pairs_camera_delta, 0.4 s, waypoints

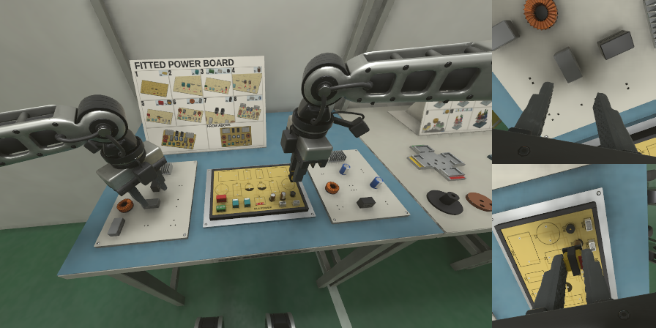R 117 20 414, 0 70 72, 10 71 -70, 19. L -230 72 436, 0 70 72, 54 -61 58, 46. Base. Head -2 46. Camera 431, 0 -70 -72

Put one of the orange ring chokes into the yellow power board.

R: position x=-72 y=+34 z=+15 rotation rx=+0.1 ry=-0.5 rz=-0.1 grip=-18 | L: position x=-81 y=+14 z=+9 rotation rx=-0.4 ry=+13.3 rz=+13.9 | base forward=-1 left=+0 turn_left=+0.0
